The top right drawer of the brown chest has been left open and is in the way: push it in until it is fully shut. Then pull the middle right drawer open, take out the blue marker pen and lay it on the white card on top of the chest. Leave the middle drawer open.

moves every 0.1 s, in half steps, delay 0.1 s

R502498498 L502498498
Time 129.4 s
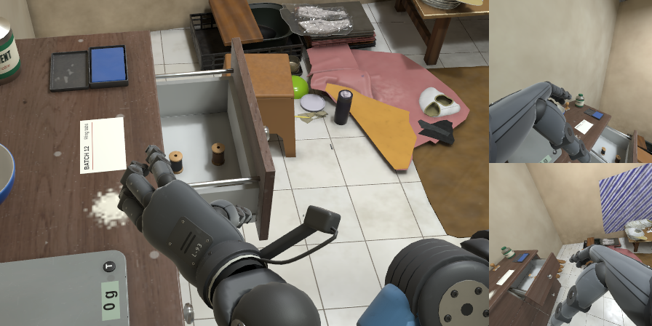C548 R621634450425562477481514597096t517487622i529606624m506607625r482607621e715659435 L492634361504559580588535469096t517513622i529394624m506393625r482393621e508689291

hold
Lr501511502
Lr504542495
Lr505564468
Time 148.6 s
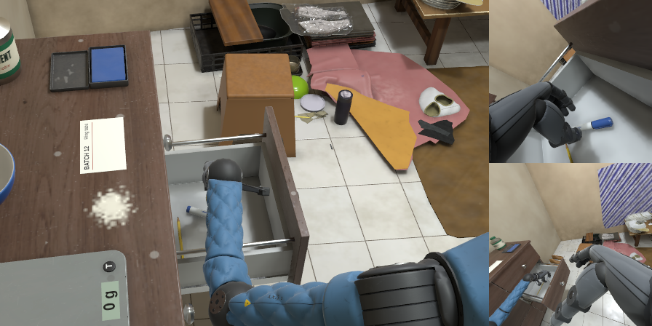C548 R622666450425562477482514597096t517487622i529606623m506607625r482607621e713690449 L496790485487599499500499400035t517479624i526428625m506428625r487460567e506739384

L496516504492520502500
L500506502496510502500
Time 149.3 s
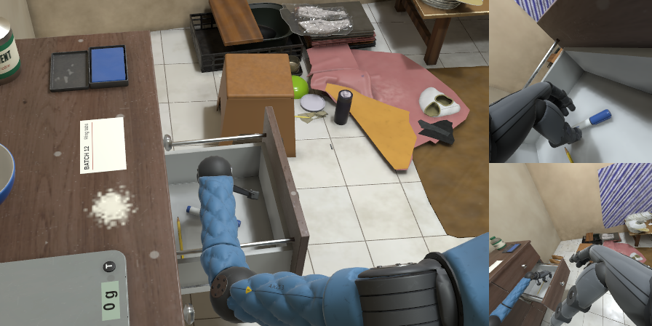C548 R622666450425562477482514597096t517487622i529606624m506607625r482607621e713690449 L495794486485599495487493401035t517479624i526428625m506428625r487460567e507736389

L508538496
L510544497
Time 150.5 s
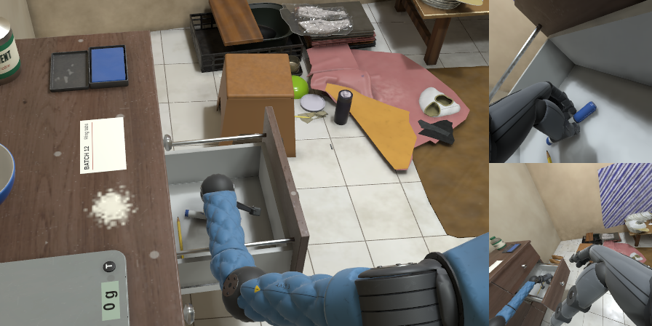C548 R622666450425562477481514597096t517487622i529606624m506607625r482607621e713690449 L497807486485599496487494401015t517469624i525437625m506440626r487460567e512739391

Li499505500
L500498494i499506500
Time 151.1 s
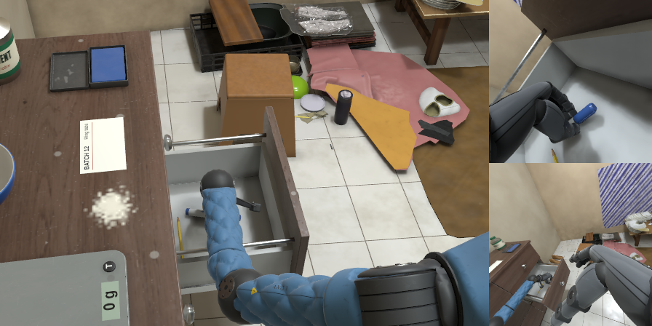C548 R621666450425562477481514597096t517487622i529606624m506607625r482607621e713690449 L496802486485599495488494401012t517469624i525441625m506441624r487460566e510739390

L502398508510480507500t502486496i499509497r500500497
L499390516517464509500t501492497m500504498r500500497
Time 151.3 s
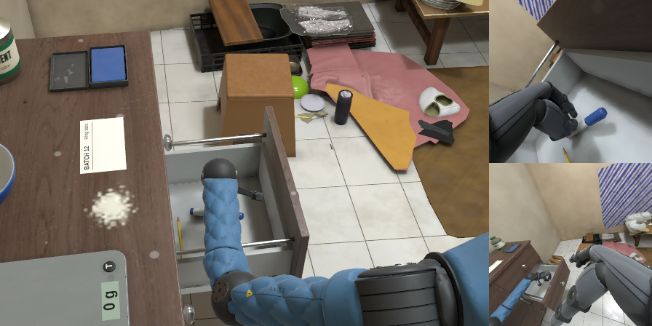C548 R622665450425562477481514597096t517487622i529606623m506607625r482607621e713690449 L496792487484599497492496400000t518458621i524446623m506446622r487460564e507737388

L499386518521456509500t501495498r500500497
L501388520521454511500t499505503i500501501m500500503r500500504
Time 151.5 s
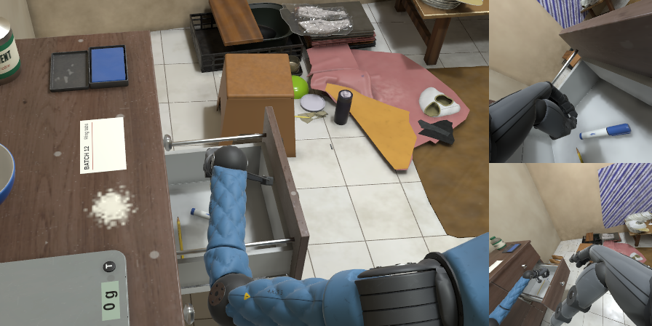C548 R622666450425562477481514597096t517487622i529606624m506607625r482607621e713690449 L496779489480598502507503400000t518457620i524446623m506448622r487460562e506737386

L501388522521452513500
L501390522523452513500t499503503i500502501
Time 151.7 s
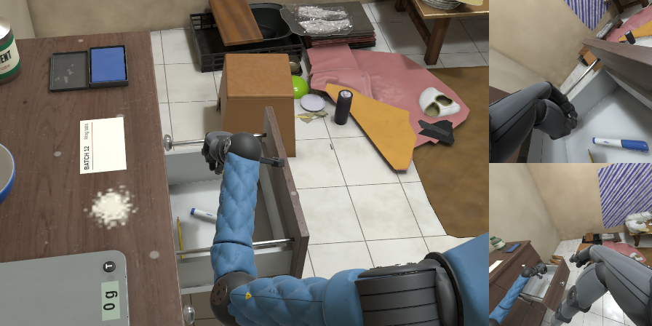C548 R622666450425562477481514597096t517487622i529606624m506607625r482607621e713690449 L496767491475597506524512404000t517459622i524446624m506447623r487460564e507737387

L501396520521458511500t500498501i500503500m500502500
L501410516517462509500t500496500m500502500
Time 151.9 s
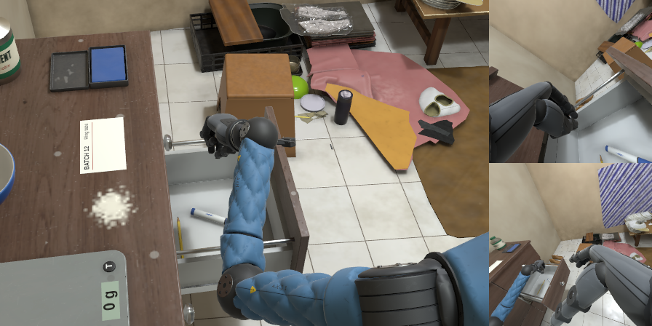C548 R622666450425562477481514597096t517487622i529606623m506607625r482607621e713690449 L495756494470595510540522411000t517461623i524447625m506447625r487460566e509737391

L501430512513470509500t501494498i500503499m500504499r500500499
L502452508510482507500t501489496i499506498m500506498r500500497
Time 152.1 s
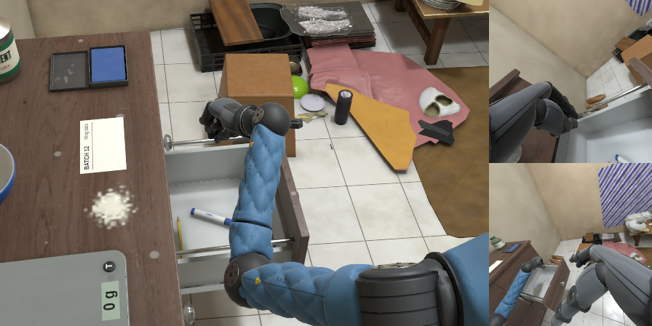C548 R622666450425562477481514597096t517487622i529606624m506607625r482607621e713690449 L495747496465593511551529419000t517460624i524448625m506449625r487460567e512736396

L502476504504492502500t501496499i500503499m500502499
L502490500r500500497
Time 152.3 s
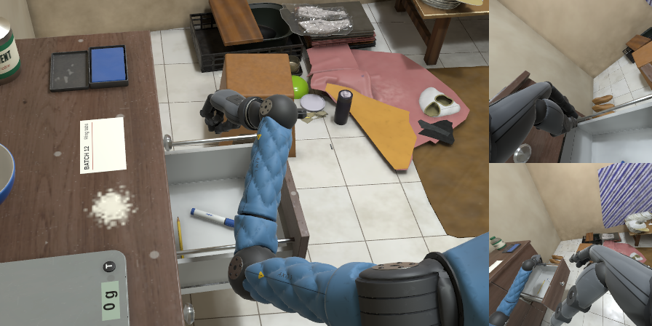C548 R622666450425562477481514597096t517487622i529606623m506607625r482607621e713690449 L495743497463592512555532423000t517459623i524448625m506450624r487460565e514735399

Lr500500497e498494504
L500498498
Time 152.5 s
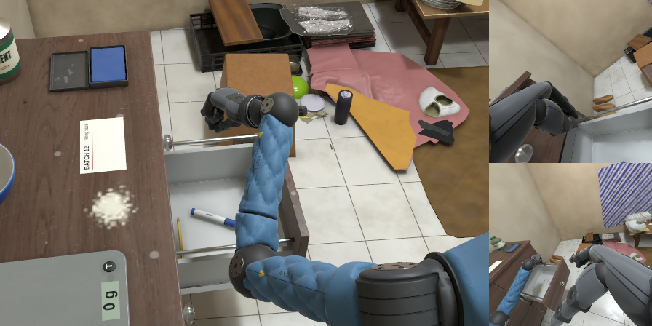C548 R622666450425562477481514597096t517487622i529606624m506607625r482607621e713690449 L495742497463592512555532423000t517459624i524448625m506450624r487460563e514735400

Lr500499498
hold
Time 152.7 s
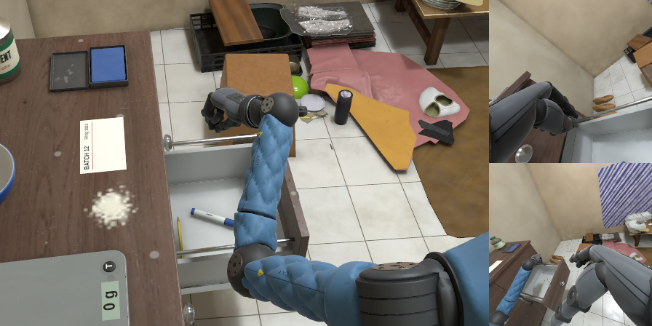C548 R622666450425562477482514597096t517487622i529606624m506607625r482607621e713690449 L495742497463592512555532423000t517459624i524448625m506450624r487459562e514734400

hold
L500512494498506498500t500499499i500501500m500499500r500500501
L501530490494516496500t500507500i501492501m500490501r500501503
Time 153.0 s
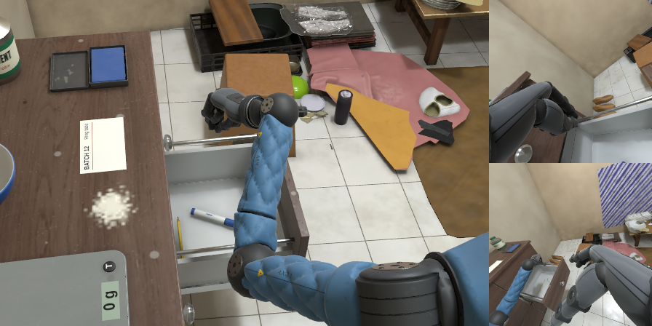C548 R622666450425562477482514597096t517487622i529606624m506607625r482607621e713690449 L495742497463592512555532423000t517459624i524448625m506450624r487459561e514734400

L499548486491524491500t500517500i501484500m500480502r500501505
L499562484489532487500t500518501i502481500m500484500r500501505
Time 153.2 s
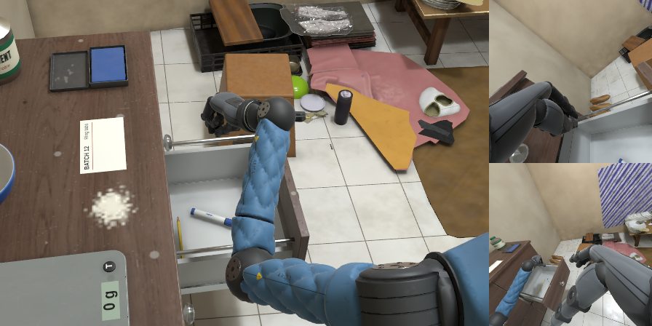C548 R622666450425562477482514597096t517487622i529606624m506607625r482607621e713690449 L495746496465593512551529419000t517460623i524447625m506448624r487459562e512735397

L499576482487538485500t500514500m500486499
L499582480487542485500m500494499
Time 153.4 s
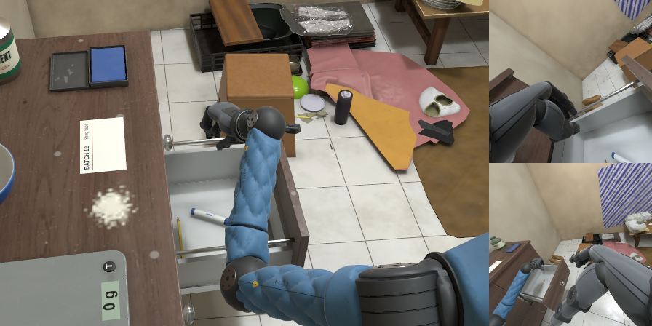C548 R622666450425562477481514597096t517487622i529606624m506607625r482607621e713690449 L495753494471595511542523412021t517472624i525435625m506434626r487460565e510737393

L499584478487544483500
L497584478485542483500
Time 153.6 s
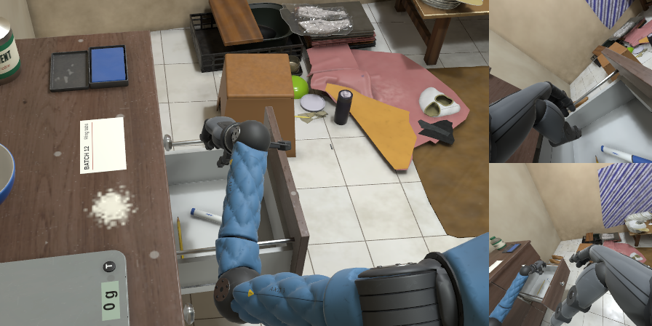C548 R622666450425562477482514597096t517487622i529606623m506607625r482607621e713690449 L496763492478597510529516406033t517478624i526428625m506429624r487460567e507737388

L497586480485542483500
L499584480487542483500
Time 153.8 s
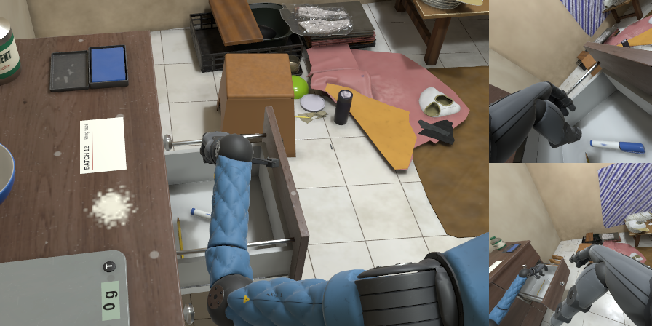C548 R622666450425562477482514597096t517487622i529606624m506607625r482607621e713690449 L496773490486599507514509401034t517478623i526428625m506428624r487460567e505737385

L499574482489538485500
L501562486489534487500
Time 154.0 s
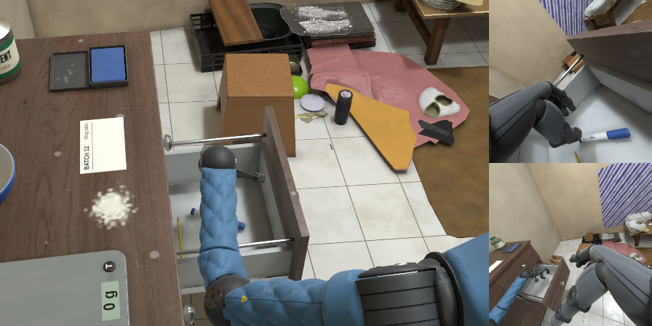C548 R622666450425562477482514597096t517487622i529606624m506607625r482607621e713690449 L496782488493600504498503400034t517479623i526428625m506428624r487460567e504736385

L503546488493526492500
L503530490494516496500
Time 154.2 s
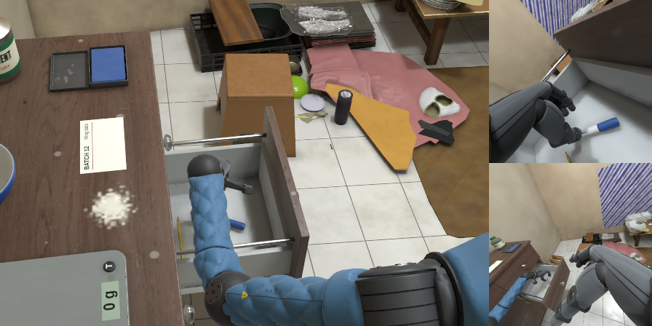C548 R621666450425562477482514597096t517487622i529606624m506607625r482607621e713690449 L496790486498600500485499401034t517479623i526428625m506428624r487460567e505735387

L500514494496508498500
hold
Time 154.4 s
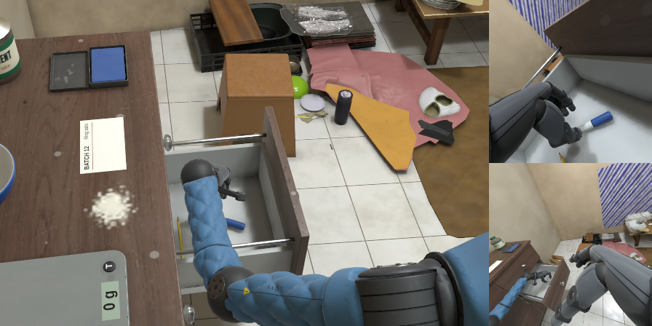C548 R621666450425562477482514597096t517487622i529606624m506607625r482607621e713690449 L496794485500600498478498402034t517479623i526428625m506428624r487460567e506735389

hold
hold
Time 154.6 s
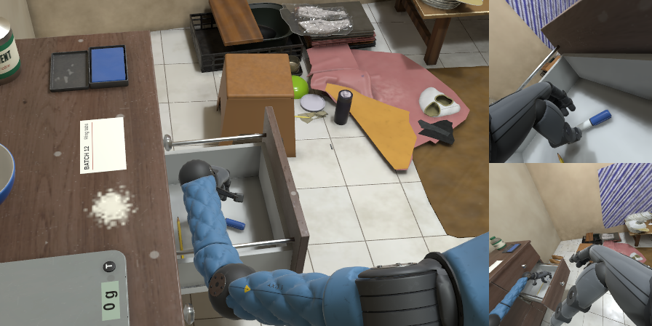C548 R621666450425562477481514597096t517487622i529606623m506607625r482607621e713690449 L496795485500600497477497403034t517479623i526428625m506428624r487460567e506735390

hold
L504516498
L506536498
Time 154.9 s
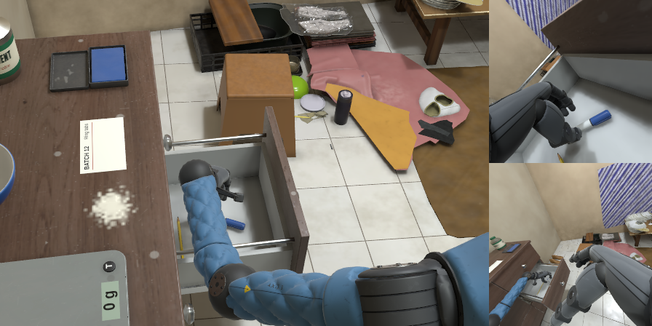C548 R622666450425562477481514597096t517487622i529606623m506607625r482607621e713690449 L496795485500600497477497403034t517479623i526428625m506428624r487460567e506735390

L506542496
L504536498t500497500i500505499m500503500
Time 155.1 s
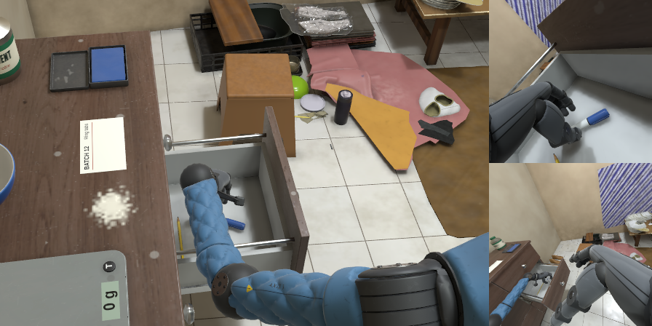C548 R622666450425562477482514597096t517487622i529606623m506607625r482607621e713690449 L496799485500600497477497403034t517479623i526428625m506428624r487460567e508736391

L502534498t500494500i499507499m500505500
L502528498
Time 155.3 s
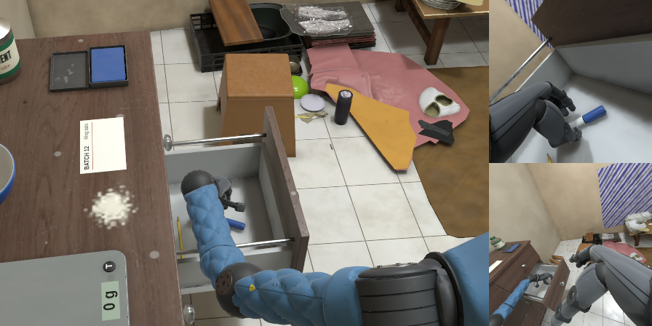C548 R622666450425562477482514597096t517487622i529606624m506607625r482607621e713690449 L497804485500600497477497403033t517478623i526429625m506429624r487460567e509737392

L502516498t500495500i500504500m500505500
Lt500496500i500504500m500505500
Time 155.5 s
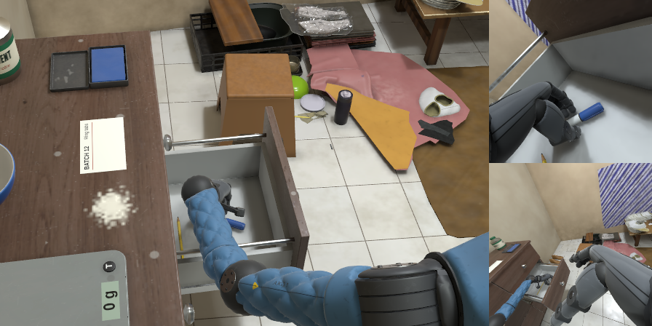C548 R622666450425562477482514597096t517487622i529606623m506607625r482607621e713690449 L497808485500600497477497403025t517474623i525434624m506432624r487460567e511737393

Lt500497500m500504500
Lt500496500i500504500m500505500
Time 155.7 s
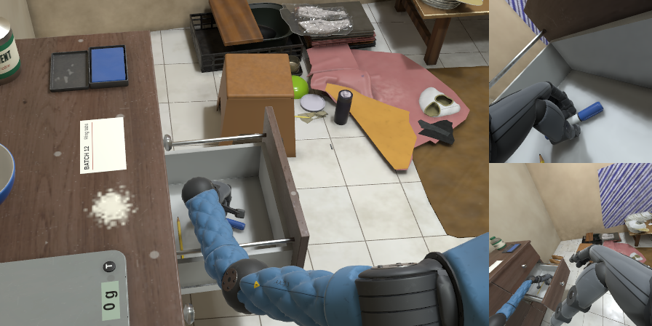C548 R622665450425562477482514597096t517487622i529606623m506607625r482607621e713690449 L497808485500600497477497403020t517472624i525435624m506435624r487460567e511737394

Lt500496500i500504500m500505500
Lt500501500i500504500m500502500
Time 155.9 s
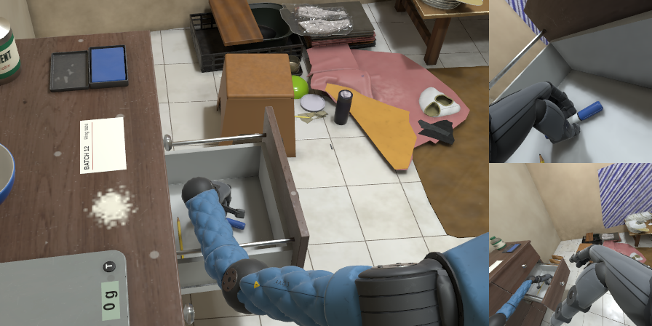C548 R622666450425562477482514597096t517487622i529606624m506607625r482607621e713690449 L497808485500600497477497403017t517470624i525437624m506437624r487460567e511737394

Lt500501500i500504500m500499500
Lt500496499i500501500m500502499
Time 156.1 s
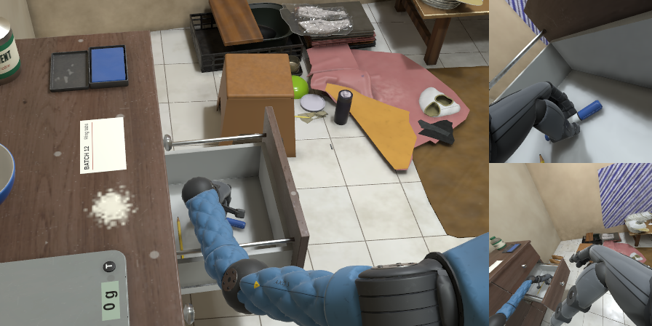C548 R622666450425562477481514597096t517487622i529606623m506607625r482607621e713690449 L497808485500600497477497403015t517470624i525439625m506439625r487460567e511737394

L500494496t501489497i500502499m500504498r500500498
L500478496t501483495i500505498m500508497r500500497
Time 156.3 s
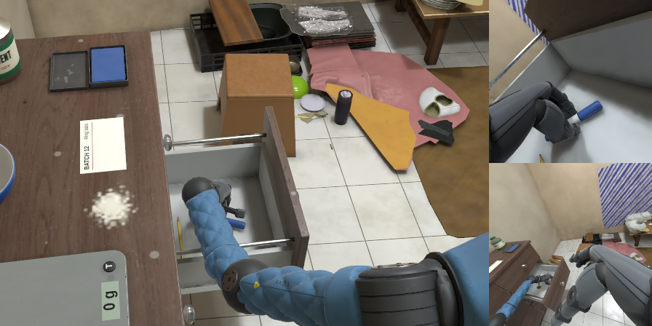C548 R622666450425562477481514597096t517487622i529606623m506607625r482607621e713690449 L497808485500600497477497403015t517471624i525440625m506438625r487460567e511737394

L502454498t502483495i499507497m500508497
L502430500502498500500r500500497
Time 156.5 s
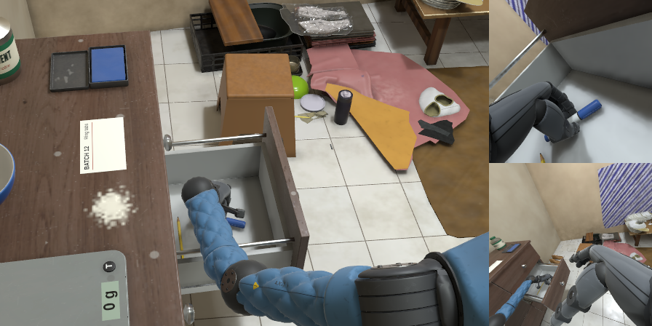C548 R621666450425562477482514597096t517487622i529606623m506607625r482607621e713690449 L497807485500600497477497403013t517468623i525439625m506439624r487460565e511737393

L500418500504492500500r500500497
L500418504510478505500
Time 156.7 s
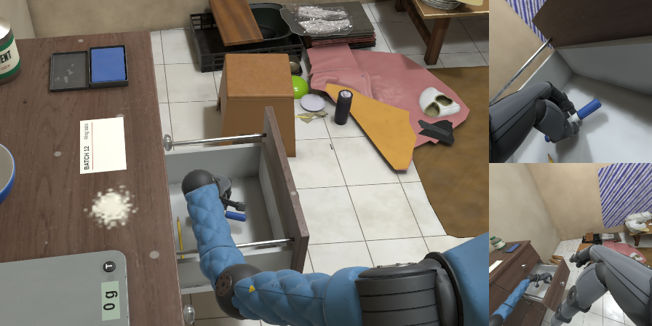C548 R622666450425562477481514597096t517487622i529606624m506607625r482607621e713690449 L497800485500600498478498402012t517468623i525440624m506439624r487460564e508737390

L504424508516464507500r500500497
L503428512522456507500
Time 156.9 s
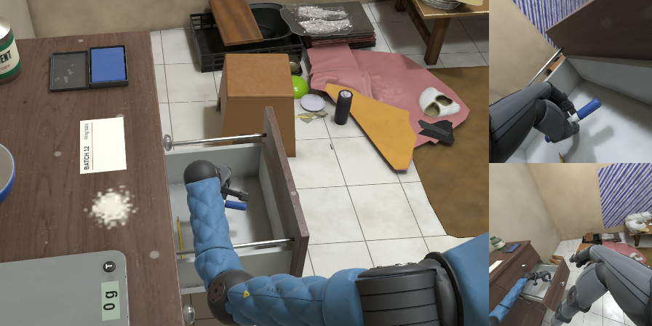C548 R622665450425562477481514597096t517487622i529606624m506607625r482607621e713690449 L496791486499600501485501401012t517468623i525440624m506439624r487460562e505736386

L503430512523452509500
L503434512521452509500t501485496r500499497
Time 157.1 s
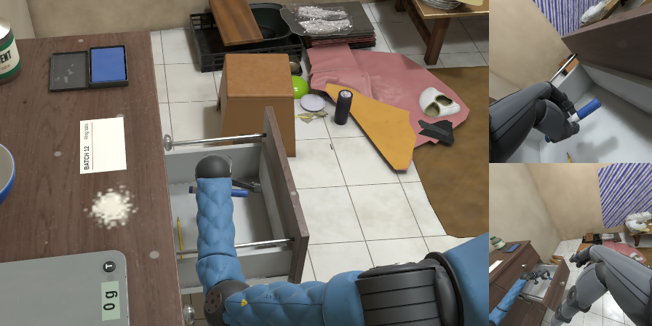C548 R622666450425562477481514597096t517487622i529606624m506607625r482607621e713690449 L497783487495600508502508400012t517468623i525440624m506439624r487460560e504738382

L505432514521452509500
L503432514521452509500
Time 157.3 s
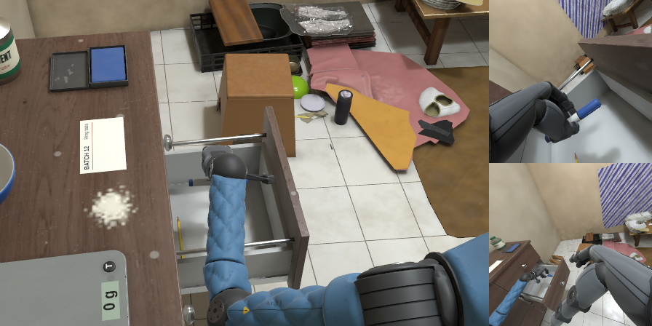C548 R622666450425562477481514597096t517487622i529606623m506607625r482607621e713690449 L497776489489598515519517403012t517468623i525440624m506439624r487460559e506741381

L503434512521452509500e540522527
L503438512521456509500i499508498r500499499
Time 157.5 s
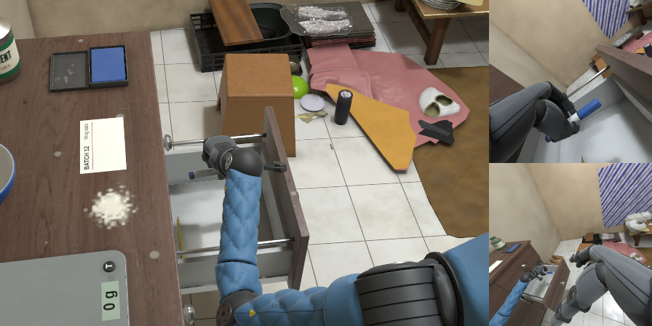C548 R622666450425562477481514597096t517487622i529606624m506607625r482607621e713690449 L497769491482596520536525410012t517468624i525440624m506439624r487459557e511743382

L503446512518462507500
L504458508514470505500
